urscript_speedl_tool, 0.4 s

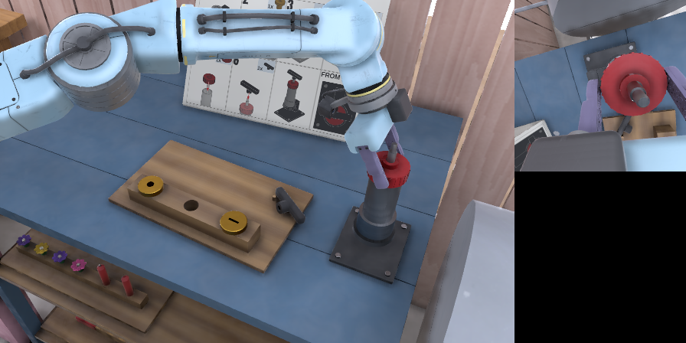R 200 480 539, 43 87 -24, -48 -1 -87, 60. Camera 1483, -1 69 72, 100 1 0

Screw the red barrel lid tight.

speedl(in_tool([-0.029, 0.003, -0.016, 0.52, 0.00, -0.90]), a=5)
rq_move(7)
